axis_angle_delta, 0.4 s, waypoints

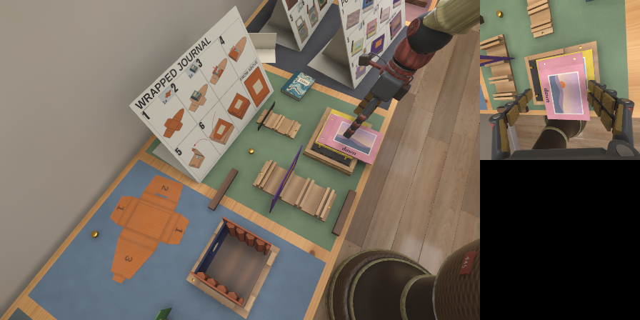R 573 -195 88, 10 28 -95, 2 -96 -28, 111. Base. Camera 551 351 747, 29 -34 -89, -79 -61 -3

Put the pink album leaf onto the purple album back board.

position: 2.8 1.7 -1.7; rotation: -0.88 0.27 0.39 18.4; gripper: 13.2
base: 0.0 0.0 0.0
